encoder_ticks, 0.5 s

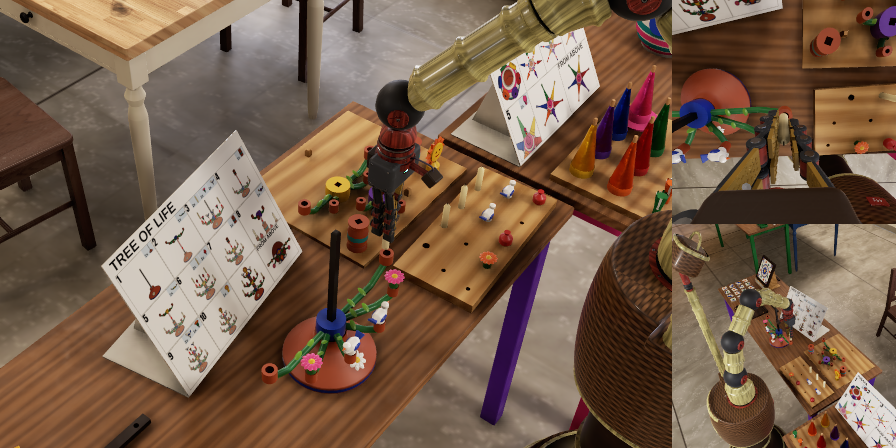R joints -36 13 32 90 -1 44 28, 493 331 204, 1 -1 -100, 15 -99 1, 12. Torso joints 272. Base. Camera -284 1311 1387, 49 -53 -69, -71 -71 4
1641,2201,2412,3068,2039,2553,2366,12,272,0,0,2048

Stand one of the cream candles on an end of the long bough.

1642,2199,2416,3073,2040,2541,2364,7,272,0,0,2048
